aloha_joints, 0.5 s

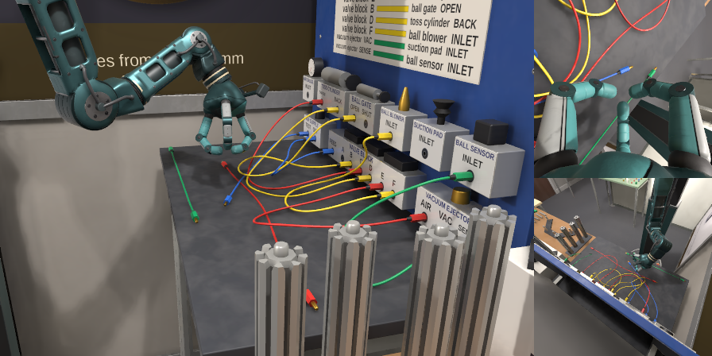R joints -31 7 110 -29 -95 168, 410 54 87, -7 -58 -81, -91 -30 29, 21, tips 0 -19 136, 16 9 136, -17 10 137. Torso joints 705. Base. Camera 239 -895 375, 25 91 -34, 97 -26 1
[-0.536, 0.130, 1.921, -0.513, -1.654, 2.938, 0.15, 0.000, -0.019, 0.136, 0.016, 0.009, 0.136, -0.017, 0.010, 0.137, 0.705, 0.000, 0.000, 0.000]

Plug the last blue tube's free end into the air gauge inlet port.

[-0.536, 0.135, 1.937, -0.514, -1.673, 2.929, 0.15, 0.000, -0.019, 0.137, 0.016, 0.010, 0.136, -0.017, 0.010, 0.137, 0.682, 0.000, 0.000, 0.000]
